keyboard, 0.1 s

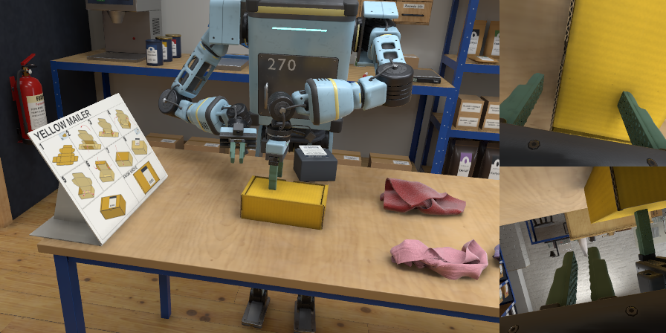R -22 455 1177, 0 33 -95, 100 0 0, 14. L 90 490 1116, -1 100 -1, -23 -1 -97, 84. Base. Camera 571, 1 38 93, 100 -3 0

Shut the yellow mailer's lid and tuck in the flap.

L> d1 r14 s3 x1
